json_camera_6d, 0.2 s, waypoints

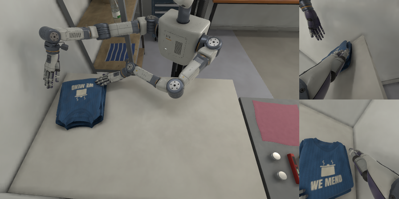R -497 -143 866, 15 43 89, -48 82 -31, 30, tips 55 104 74, 27 143 97, 4 154 102, -17 145 97, -40 123 85. L -283 -114 1088, -38 57 73, 91 5 42, 31, tips 55 -104 75, 27 -145 96, 4 -154 101, -18 -146 97, -40 -123 85. Base. Camera 1641, -2 -54 -84
{"right": {"position": [-0.497, -0.143, 0.866], "rotation": [0.864, 0.379, -0.331, -0.480, 0.819, -0.314], "gripper": 0.030, "thumb": [0.055, 0.104, 0.074], "index": [0.027, 0.143, 0.097], "middle": [0.004, 0.154, 0.102], "ring": [-0.017, 0.145, 0.097], "little": [-0.040, 0.123, 0.085]}, "left": {"position": [-0.283, -0.114, 1.088], "rotation": [-0.200, -0.820, 0.535, 0.905, 0.054, 0.422], "gripper": 0.031, "thumb": [0.055, -0.104, 0.075], "index": [0.027, -0.145, 0.096], "middle": [0.004, -0.154, 0.101], "ring": [-0.018, -0.146, 0.097], "little": [-0.040, -0.123, 0.085]}, "base": [0.000, 0.000, 0.000]}

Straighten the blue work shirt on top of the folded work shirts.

{"right": {"position": [-0.498, -0.142, 0.866], "rotation": [0.864, 0.379, -0.331, -0.480, 0.819, -0.314], "gripper": 0.029, "thumb": [0.055, 0.104, 0.074], "index": [0.027, 0.143, 0.097], "middle": [0.004, 0.153, 0.103], "ring": [-0.017, 0.145, 0.097], "little": [-0.040, 0.122, 0.085]}, "left": {"position": [-0.280, -0.111, 1.092], "rotation": [-0.205, -0.821, 0.532, 0.911, 0.039, 0.412], "gripper": 0.027, "thumb": [0.055, -0.104, 0.075], "index": [0.027, -0.141, 0.100], "middle": [0.004, -0.150, 0.106], "ring": [-0.018, -0.144, 0.099], "little": [-0.040, -0.123, 0.085]}, "base": [0.000, 0.000, 0.000]}
